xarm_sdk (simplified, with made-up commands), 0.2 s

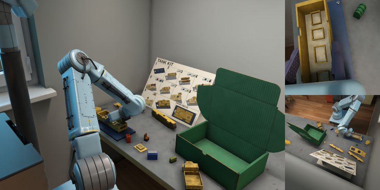R 407 351 52, 0 77 -64, 100 0 0, 56. Camera -233 -529 663, 62 67 -41, 73 -68 1
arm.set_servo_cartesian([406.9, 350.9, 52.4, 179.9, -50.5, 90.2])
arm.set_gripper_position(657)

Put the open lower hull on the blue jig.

arm.set_servo_cartesian([406.9, 350.9, 51.5, 179.3, -50.2, 90.6])
arm.set_gripper_position(776)
